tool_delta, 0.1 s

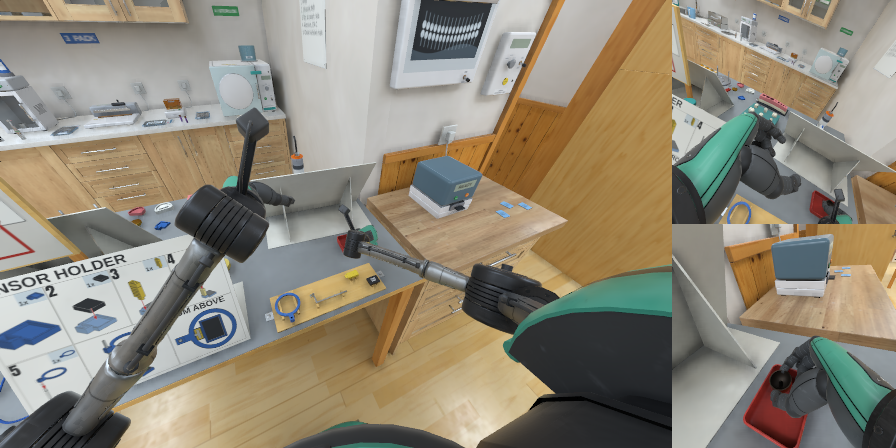R 79 573 600, -31 74 60, 89 0 46, 17, tips 15 25 124, 16 69 125, 7 45 63, -10 42 56, -22 41 51. L -118 240 363, 39 57 73, 88 0 -48, 34, tips 15 -13 124, 15 -80 126, 6 -43 74, -10 -40 66, -22 -39 59. Base. Head -20 40. Camera 610, 0 65 76, 100 0 0

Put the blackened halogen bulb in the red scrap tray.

R500500500500500500498t500499500i500501500m500500500r499500500l501499501 L500500500500500500499t500499501i499500500m500500500r500500500l500500500 B500500500
